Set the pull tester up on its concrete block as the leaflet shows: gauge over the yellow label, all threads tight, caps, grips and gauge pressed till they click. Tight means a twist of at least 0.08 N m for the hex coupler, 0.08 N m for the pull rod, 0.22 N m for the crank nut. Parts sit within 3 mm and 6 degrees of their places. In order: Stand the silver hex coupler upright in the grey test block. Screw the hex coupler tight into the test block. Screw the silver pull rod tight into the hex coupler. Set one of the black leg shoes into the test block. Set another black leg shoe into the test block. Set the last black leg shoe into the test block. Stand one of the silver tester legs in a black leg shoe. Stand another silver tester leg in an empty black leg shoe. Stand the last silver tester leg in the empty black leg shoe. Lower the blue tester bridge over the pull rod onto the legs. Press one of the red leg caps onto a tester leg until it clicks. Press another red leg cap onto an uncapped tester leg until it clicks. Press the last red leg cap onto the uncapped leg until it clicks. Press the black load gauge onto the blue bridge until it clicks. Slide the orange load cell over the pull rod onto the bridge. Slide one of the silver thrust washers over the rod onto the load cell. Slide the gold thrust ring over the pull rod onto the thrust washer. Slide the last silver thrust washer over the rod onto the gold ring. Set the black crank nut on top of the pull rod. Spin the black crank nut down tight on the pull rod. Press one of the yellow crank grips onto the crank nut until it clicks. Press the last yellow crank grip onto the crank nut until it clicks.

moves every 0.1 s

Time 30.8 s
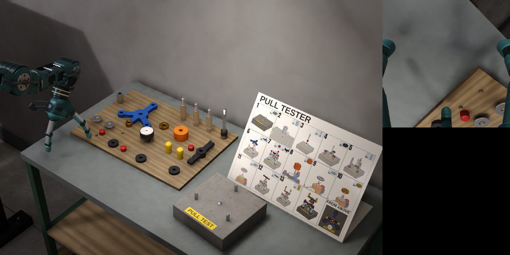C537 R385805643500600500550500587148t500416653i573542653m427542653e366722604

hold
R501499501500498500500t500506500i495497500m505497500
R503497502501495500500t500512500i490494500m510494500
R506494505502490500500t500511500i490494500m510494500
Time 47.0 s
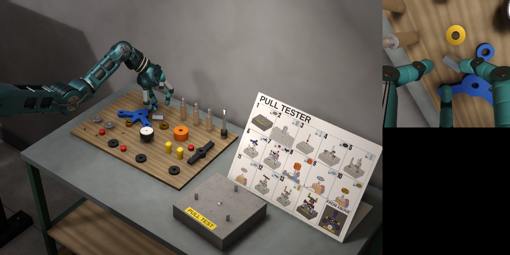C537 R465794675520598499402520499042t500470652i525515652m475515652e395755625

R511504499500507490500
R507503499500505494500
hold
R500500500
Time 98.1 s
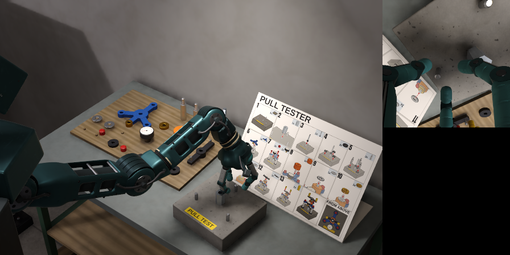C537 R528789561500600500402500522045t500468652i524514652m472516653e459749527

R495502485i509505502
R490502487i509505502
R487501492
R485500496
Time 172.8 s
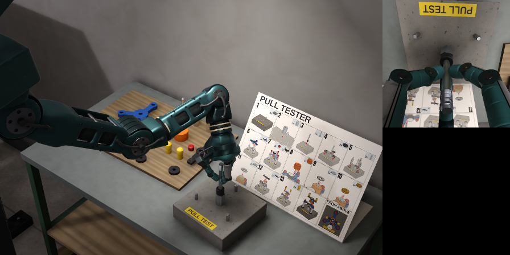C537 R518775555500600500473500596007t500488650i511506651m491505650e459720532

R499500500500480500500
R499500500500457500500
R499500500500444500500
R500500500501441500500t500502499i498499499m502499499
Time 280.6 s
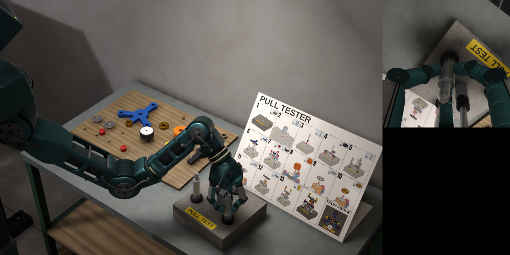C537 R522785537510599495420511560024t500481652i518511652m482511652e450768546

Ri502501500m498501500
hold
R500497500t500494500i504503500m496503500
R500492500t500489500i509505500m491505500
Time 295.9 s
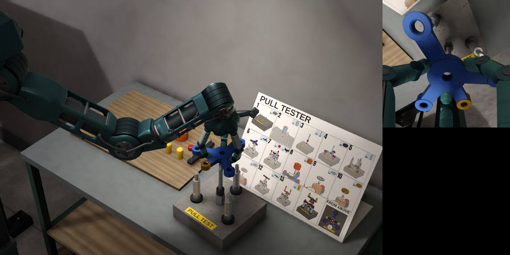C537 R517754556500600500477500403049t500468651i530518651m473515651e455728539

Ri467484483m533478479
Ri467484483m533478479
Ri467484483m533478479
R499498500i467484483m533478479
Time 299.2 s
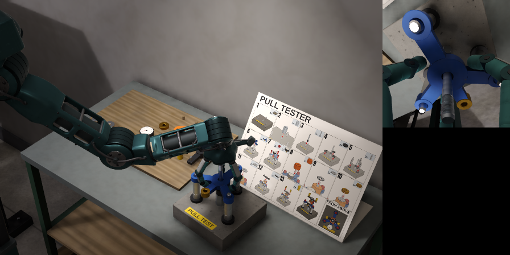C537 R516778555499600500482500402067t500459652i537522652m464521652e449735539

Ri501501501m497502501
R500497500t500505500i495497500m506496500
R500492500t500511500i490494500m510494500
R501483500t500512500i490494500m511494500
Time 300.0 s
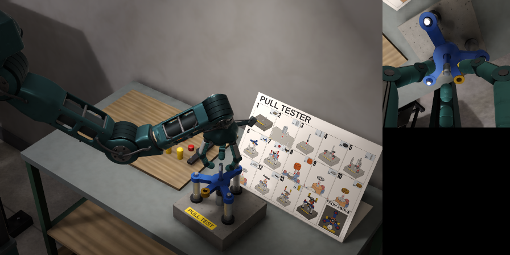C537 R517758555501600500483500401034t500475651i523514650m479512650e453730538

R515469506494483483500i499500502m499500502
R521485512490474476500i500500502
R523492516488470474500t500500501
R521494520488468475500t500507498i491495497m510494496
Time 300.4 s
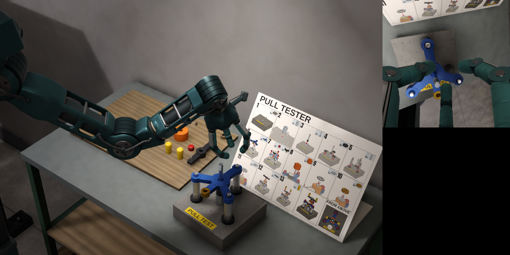C537 R526751559536593493518486403036t500474652i524514652m478513652e453730543

R519494524487467476500t500517493i480488490m522487489
R516493527487467478500t500499501i500500501m499501501
R513493531487466479500t500493503
R510494534487465479500
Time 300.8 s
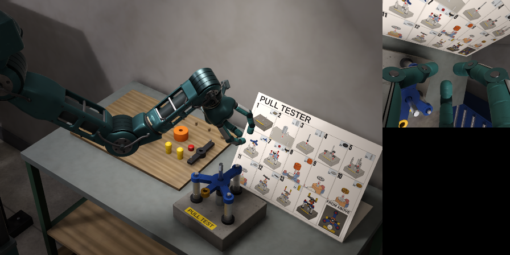C537 R534748572565576503552458426029t500476652i520511652m482511652e451732549

R506494537488465480500
R501493539488465480500
R497494541487464481500m499501500
R492497542487464482500
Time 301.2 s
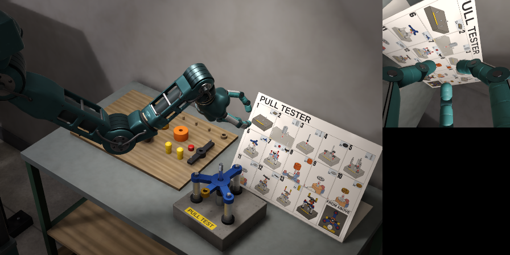C537 R534746587576560524564434462035t500474653i522513653m478513653e447735554

R488498542487464483500
R484500542487463484500
R480501541486463485500
R476504539486463485500
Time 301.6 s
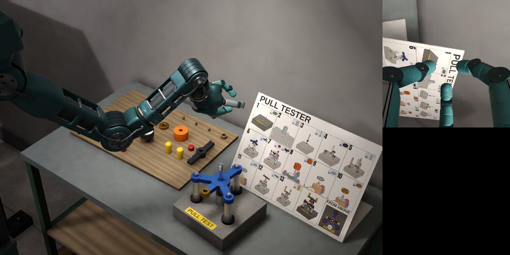C537 R528745605568550553554416509035t500474653i522513653m478513653e444736559

R473505538487462486500
R471507536487462486500
R471510533487462486500
R471514530487462486500
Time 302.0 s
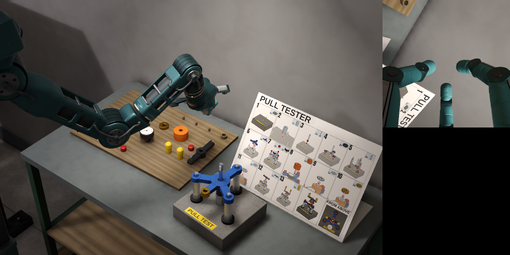C537 R514749622539551576514415550035t500474653i522513653m478513653e442737564

R472517527487463486500
R474520524487463485500
R476523521487463484500
R477525518486463484500
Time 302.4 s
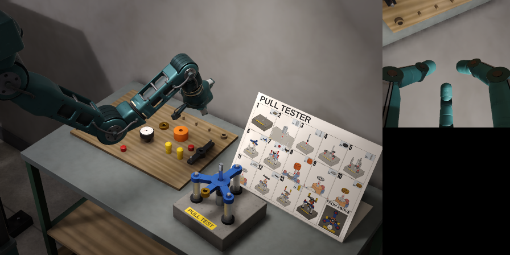C537 R502758632509561579465428560035t500474653i522513653m478513653e439738568

R479528514485464484500
R483530510485465484500
R485532507484465484500
R488533504484465483500
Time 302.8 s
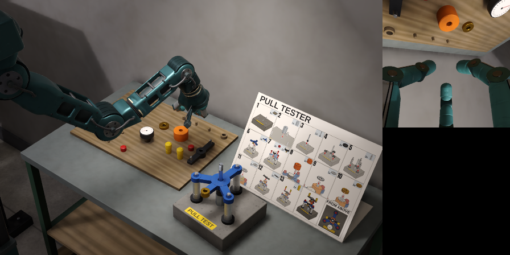C537 R494772636487578561423453544035t500474653i522513653m478513653e436738573

R491533501483465483500
R494533498482466483500
R497532497482466483500
R500531495482467484500
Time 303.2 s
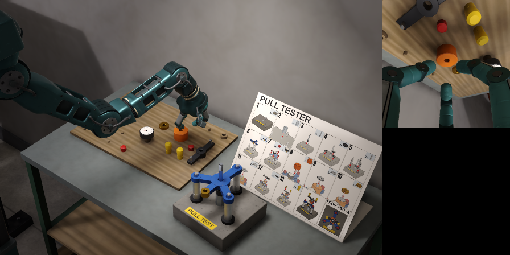C537 R492784634484592535403478512035t500474653i522513653m478513653e433739576

R502529494482468484500
R504524495483471485500
R504519496486476488500
R504513497490483491500
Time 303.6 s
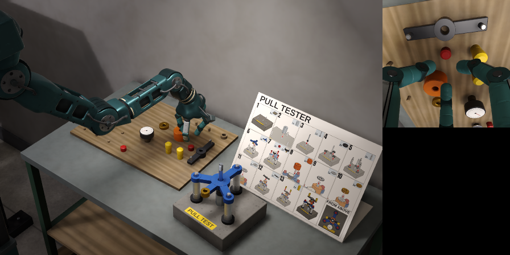C537 R494796631496600505405498470035t500474653i522513653m478513653e430739579

R503508497493489494500
R501504499496494497500
hold
R500500500
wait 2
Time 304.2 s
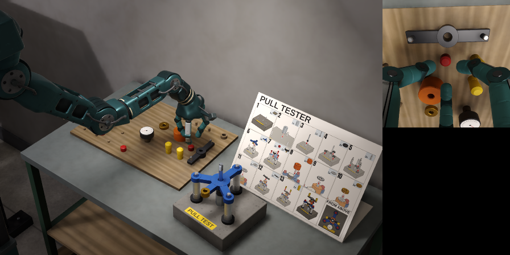C537 R495797631500600500407500463035t500474653i522513653m478513653e430739580

R500506500501499500500
R500513500501498499500
R500519500500498500500
R501521501500498500500
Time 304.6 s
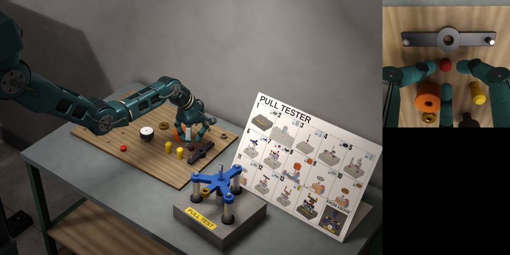C537 R495803631500600500408500461035t500474653i522513653m478513653e430739580

R501519501
R500515500
R500508500
hold
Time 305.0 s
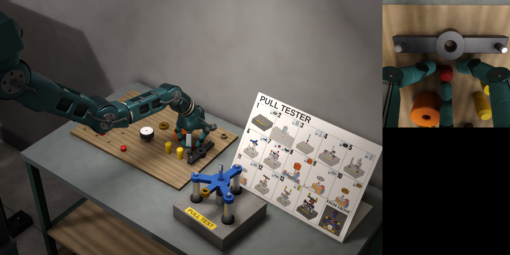C537 R495808631500600500408500460035t500474653i522513653m478513653e431738580

hold
Rt500504500i497498500m503498500
Rt500506500i495497500m505497500
hold
Rt500506500i495497500m505497500
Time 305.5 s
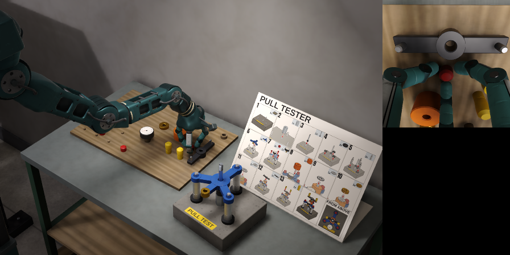C537 R495808631500600501408500460026t500479653i518511653m481511653e431738580

Rt500506500i495497500m505497500
Rt500506500i495497500m505497500
Ri494497500m505497500
Rt500507496i490494495m509495495
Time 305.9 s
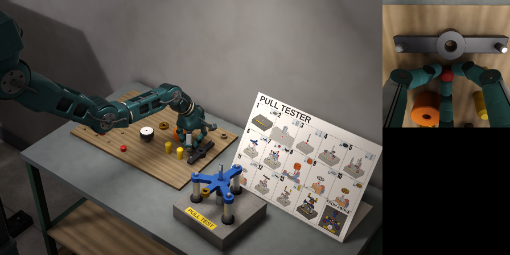C537 R495808631500600501408500460018t500484653i515509654m485509654e431738580

Rt500519489i475486483m524486483
Rt500530479i464479467m536479468
Rt500531478i462478464m538478465
Rt500530479
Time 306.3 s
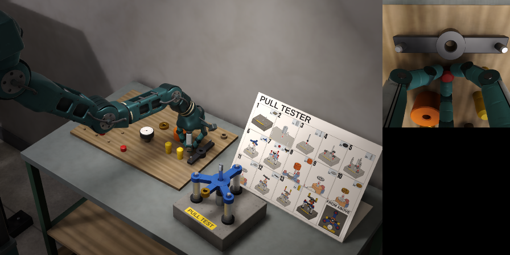C537 R495808631500600500408500460014t500486651i513508653m486508652e431738580

Rt500529480
hold
hold
R500491500
R502482498
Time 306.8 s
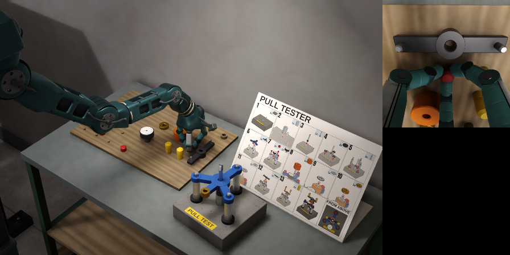C537 R495808631500600500408500460014t500486651i513508652m486508652e430738580

R507475492500504500500
R514472483500508500500
R523470472500513500500
R529471463500516500500
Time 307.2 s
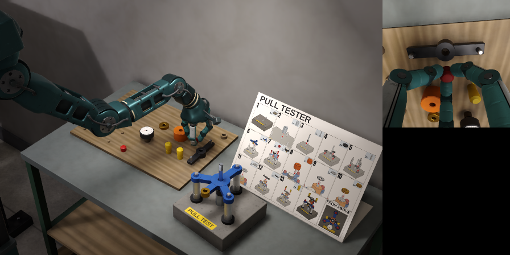C537 R501796624501600501405501470014t500486651i513508652m486508652e432739577

R531471459500518500500
R529471458500518501500
R527470457499518501500
R525471456499518500500
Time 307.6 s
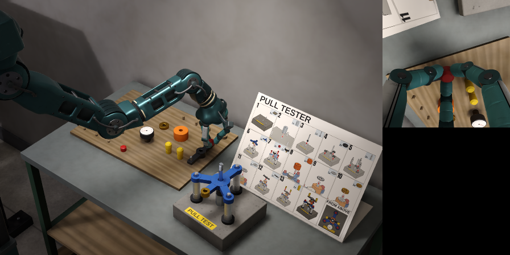C537 R513783607500600501400500496014t500486651i513508652m486508652e439736572

R524471455499517500500
R522471453500517500500
R521470453500518500500
R519471452499518500500
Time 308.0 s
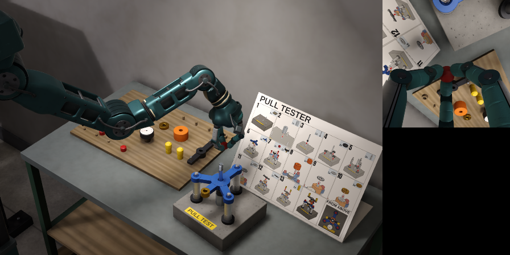C537 R522773590501600501402500518014t500486651i513508652m486508652e447732566

R516472455499517501500
R513475458500515500500t500528481
R509481467500512500500
R506487478499508500500
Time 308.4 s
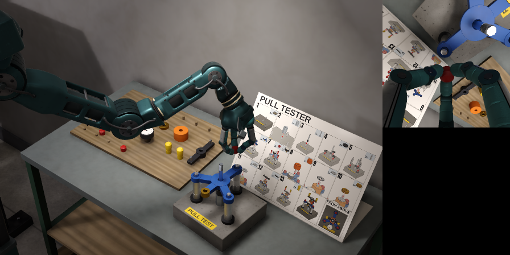C537 R528762571501600501409500541014t500486651i513508652m486508652e453726559

R503494489
R501498497i462479464m538479465
R499500501500500500500i462479464m538479465
R499500501i462479464m538479465
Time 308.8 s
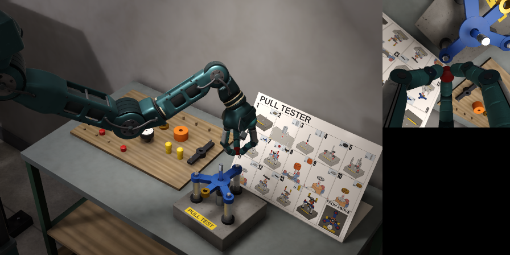C537 R529759567500600500411500546014t500486651i513508652m486508652e454725559

R500502500i462479464m538479465
R501510500500500502500i462479464m538479465
R502518500500500503500i462480464m538479465
R502521501500500503500t500528482i462480465
